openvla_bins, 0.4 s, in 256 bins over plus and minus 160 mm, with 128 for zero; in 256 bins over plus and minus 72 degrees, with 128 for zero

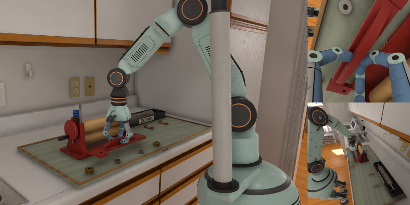R -137 153 1029, -3 98 20, -76 -16 63, 8, tips 0 -20 133, 7 6 132, -4 6 132. Base. Camera 426, 4 -98 -21

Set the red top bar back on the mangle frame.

129 91 120 128 128 128 0 128 128 128 128 128 128 128 128 128 128 128 128
